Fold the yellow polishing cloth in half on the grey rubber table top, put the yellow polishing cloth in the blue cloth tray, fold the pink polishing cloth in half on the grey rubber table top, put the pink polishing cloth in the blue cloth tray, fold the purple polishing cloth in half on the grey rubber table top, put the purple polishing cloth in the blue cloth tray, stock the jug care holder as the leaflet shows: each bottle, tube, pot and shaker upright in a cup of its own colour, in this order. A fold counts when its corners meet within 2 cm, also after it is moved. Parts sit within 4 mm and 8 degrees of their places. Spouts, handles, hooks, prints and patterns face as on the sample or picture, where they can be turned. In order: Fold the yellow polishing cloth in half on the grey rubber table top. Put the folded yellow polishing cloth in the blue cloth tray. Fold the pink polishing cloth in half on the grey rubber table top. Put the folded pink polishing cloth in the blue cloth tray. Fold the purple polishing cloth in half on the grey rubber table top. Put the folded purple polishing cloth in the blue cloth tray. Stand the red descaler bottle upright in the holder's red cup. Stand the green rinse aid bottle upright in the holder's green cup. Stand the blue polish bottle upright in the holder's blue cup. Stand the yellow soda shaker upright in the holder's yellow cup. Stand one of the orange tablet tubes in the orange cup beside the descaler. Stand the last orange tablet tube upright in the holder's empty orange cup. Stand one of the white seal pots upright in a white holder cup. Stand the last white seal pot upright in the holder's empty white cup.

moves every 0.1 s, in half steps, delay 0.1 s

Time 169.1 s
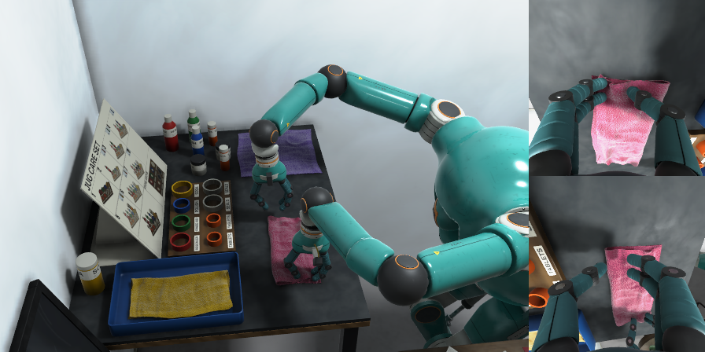C538 R505758554509600500600491505028t500477645i512522647m488522647e547696611 L524770499492600499401492490028t500523646i512478647m488478647e564704434

L501484501
L496472501501500496500
L490466498502500493500i500502500m500503500
L477468497500500492500i500503499m500504499
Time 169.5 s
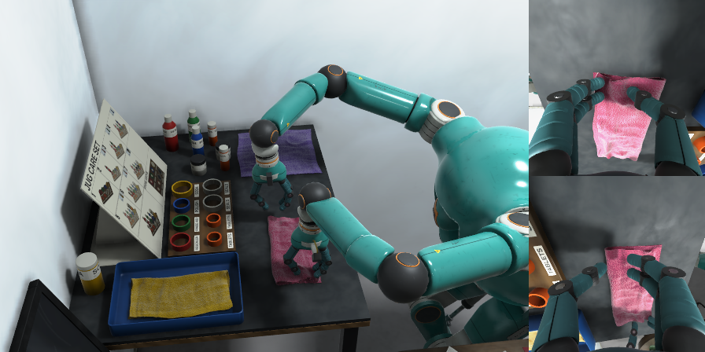C538 R505758554509600500600491505028t500477645i512522647m488522647e547696611 L523766499495600500401495490031t500523646i512475648m488474648e564703435

L466472497499500493500i500504499
L462480498500502494500
L460488496502504493500
L459494495502504490500
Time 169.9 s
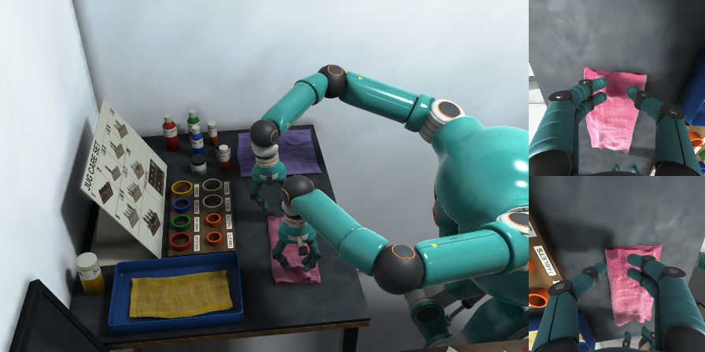C538 R505758554509600500600491505028t500477645i512522647m488522647e547696611 L517761499501600500400501491028t500523646i512478647m488478647e562702439

L459498495500506489500
L466500497500506492500
L475500497500504494500
L486500497
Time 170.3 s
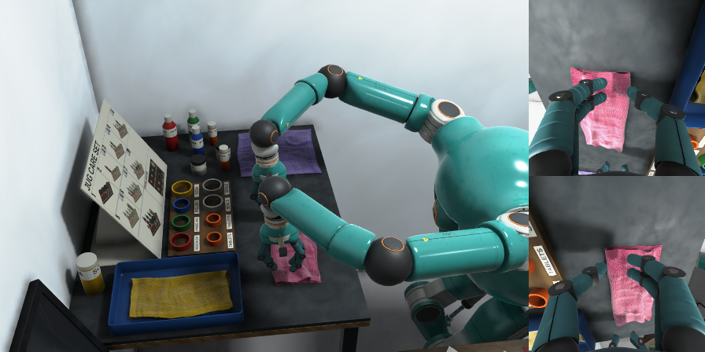C538 R505758554509600500600491505028t500477645i512522647m488522647e547696611 L508760498509600501401509495028t500523646i512478647m488478647e559704447

hold
hold
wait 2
R500506500 L500506500
R497514500500498500500 L499512501
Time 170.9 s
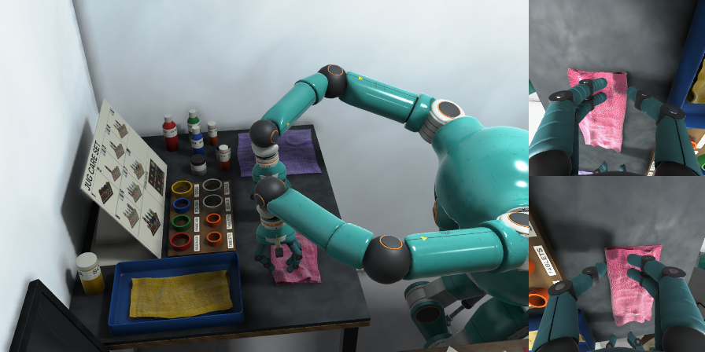C538 R505758554509600500600491505028t500477645i512522647m488522647e547696611 L508760497509600501401509495028t500523646i512478647m488478647e558704447

R497520500 L499518501500498500500
R497524500 L500520500
R497528500 L500522500500498500500
R497528500501498501500 L499522499500496500500
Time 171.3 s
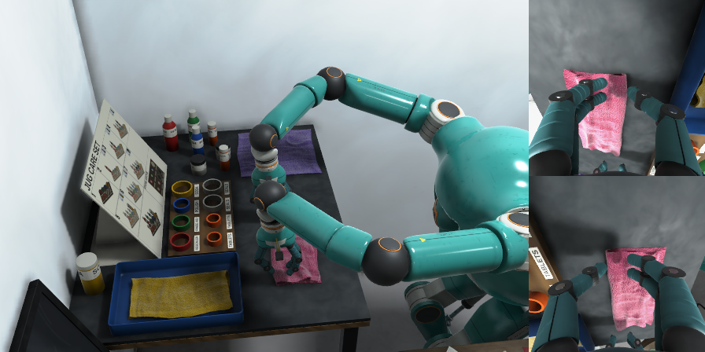C538 R504762554509600501599491506028t500477645i512522647m488522647e546698611 L508764498509600501401509494028t500523646i512478647m488478647e558706447

R499526501 L497522500
R500524500500498500500 L500522500
R499520499 L500518500499498501500
R497516500 L500514500
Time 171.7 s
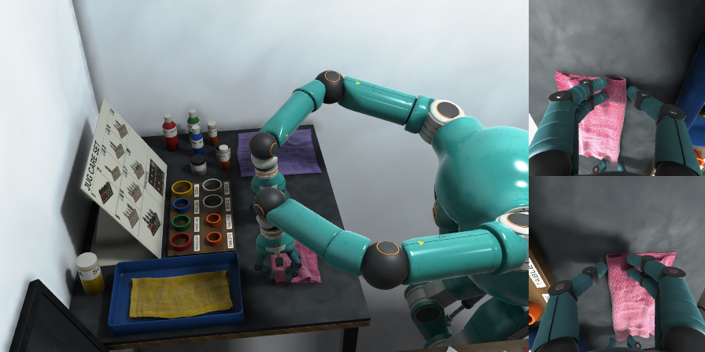C538 R504768554509600501599491507028t500477645i512522647m488522647e545701611 L507769497509600501401509492028t500523646i512478647m488478647e558708447

L500508500
hold
R500500500
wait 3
R500502500 L500502500
R500504500 L500504500
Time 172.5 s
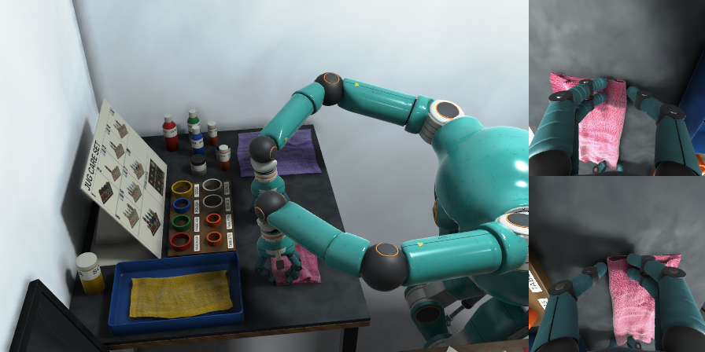C538 R503770554508600501599492507028t500477645i512522647m488522647e545702611 L507771497508600500401508492028t500523646i512478647m488478647e558709447

R500504500 L500506500
R500504500
R500504500m500499500 L500504500
R500504500 L500506500
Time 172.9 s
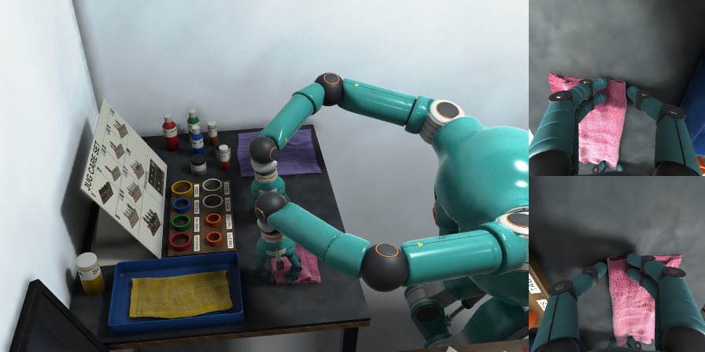C538 R503771554508600501599492507028t500477645i512522647m488522647e545702611 L507771497508600500401508491027t500523646i512479647m488478646e558709447

Lm500501500
L500504500
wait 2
R503504500t500504500i500495500m500494500 Lt500495500i500505500m500505500
R506502500
R506502500t500505500 Lt500495500i500505500
R506502500t500504500i500495500m500494500 Lt500495500i500506500m500506500
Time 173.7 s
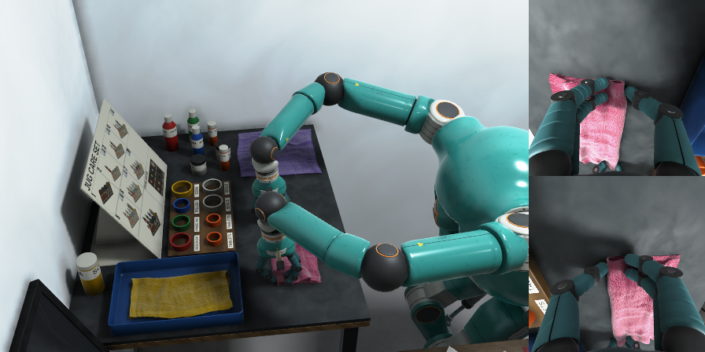C538 R504770554508600501599492507021t500480645i512518647m488518647e545702611 L508771497508600500401508492022t500519646i512481647m488480647e558709447

R506502500t500504500i500495500m500494500 L500504500t500495500i500506500
R506502500t500504500m500495500 Lt500495500i500506500m500506500
Rt500505500i500495500m500494500 L500504500t500495500i500507499m500507499
R503504500t500505500i500495500m500494500 Lt500495500i500508499m500507499
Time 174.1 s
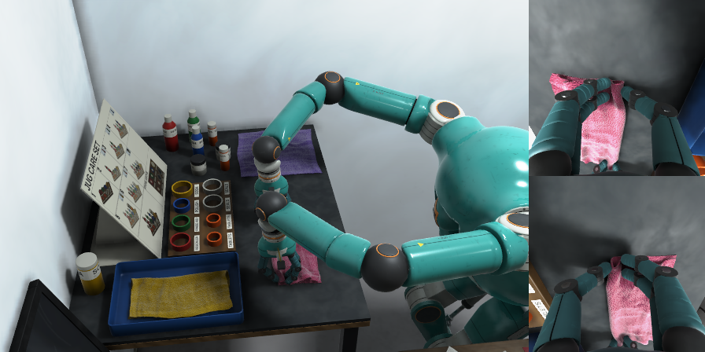C538 R506770554508600501599492507012t500484645i512513646m488513647e546702612 L508771498509600500401509492014t500514646i512484648m488482648e558709447

R503504500t500505500i500495500m500494500 L499504499t500495500m500507499
R503504500t500505500i500495500m500493499 Lt500494500i500507499m500507499
R500504500t500506500i500495500m500498499 Lt500494500i500507499m500507499
Rt500501499i500494500m500499499 L497502500t500494499i500506499m500502499
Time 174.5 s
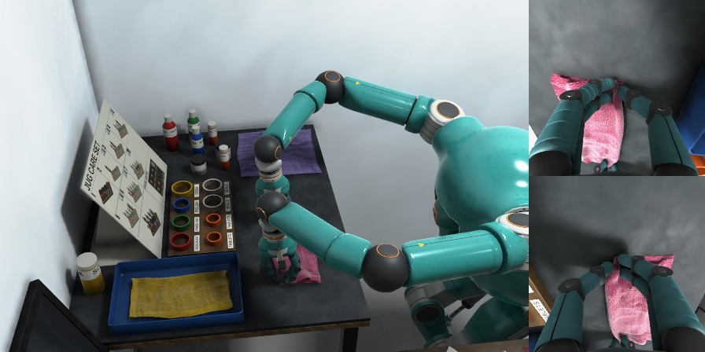C538 R506770554508600501599492507007t500487647i512509647m488511648e546701613 L508771498509600500401509492003t500508646i512490647m488486647e558709446

R500504500i500493499 Lt500494499i500507499
Ri500492499 L497504500t500494499i500507499
Rt500506498i500496498m500497499 Lt500496498i500505498m500505499
Rt500511496i500494496m500493497 Lt500490495i500509496m500509497
Rt500516494i500491495m500490496 Lt500485492i500513494m500513496
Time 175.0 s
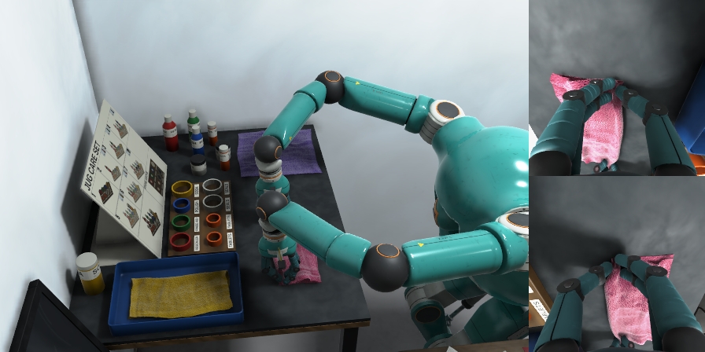C538 R506770554508600501599492507006t500486646i512505648m488511647e546701613 L508771498509600500401509492001t500506647i512490648m488487647e558709446

Rt500516494i500489495m500489496 Li500514494m500512495
Rt500515493
Lm500511496
hold
R500498500 L500500500
R501492501 L501494499
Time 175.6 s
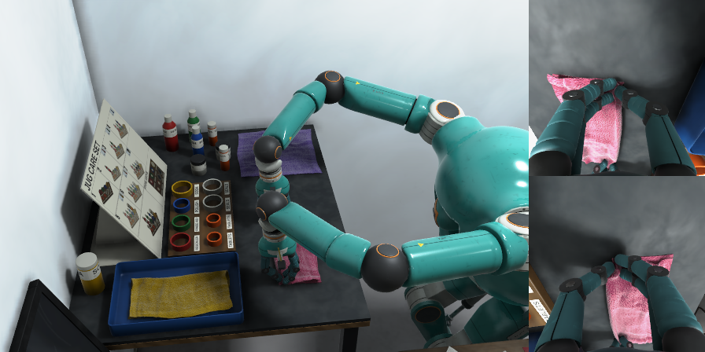C538 R506770554508600501599492507003t500489646i512506647m488510646e546701613 L508771498508600500401508492000t500505646i512492647m488489646e558709446

R503484500 L504484499501500501500i500512495
R507474499499500501500 L507474502
R510464499500500503500 L511464503
R513456502500500503500 L514458503500502503500
